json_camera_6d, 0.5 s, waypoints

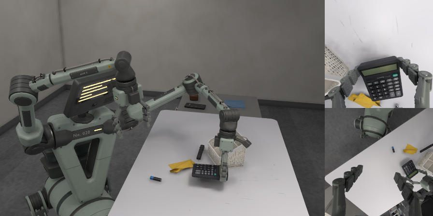R -97 73 1154, 9 88 47, 81 -34 47, 93. L 244 262 1378, -4 95 30, -18 29 -94, 103. Camera 789, 2 -93 -36
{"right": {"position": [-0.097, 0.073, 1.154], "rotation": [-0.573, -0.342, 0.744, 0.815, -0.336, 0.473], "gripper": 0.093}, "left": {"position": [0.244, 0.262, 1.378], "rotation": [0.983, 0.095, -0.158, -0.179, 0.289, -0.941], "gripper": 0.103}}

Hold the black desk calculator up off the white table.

{"right": {"position": [-0.089, 0.034, 1.162], "rotation": [-0.592, -0.426, 0.685, 0.713, -0.672, 0.199], "gripper": 0.070}, "left": {"position": [0.188, 0.149, 1.341], "rotation": [0.944, 0.220, 0.246, 0.253, -0.005, -0.967], "gripper": 0.094}}
